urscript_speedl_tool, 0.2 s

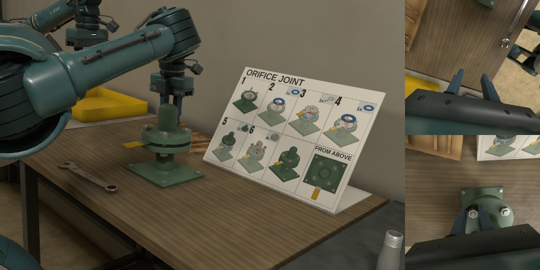R -64 283 1099, 1 100 -1, 82 -1 -58, 27. L -309 190 1204, 0 100 0, -61 0 -79, 40. Base. Camera 412, 2 28 96, 100 -8 0

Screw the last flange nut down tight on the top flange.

speedl(in_tool([-0.003, -0.013, -0.001, -0.03, 0.01, -2.24]), a=5) # right
rq_move(177) # right
speedl(in_tool([0.000, 0.000, 0.000, 0.00, 0.00, 0.00]), a=5) # left
rq_move(161) # left
set_base([0.000, 0.000, 0.00])
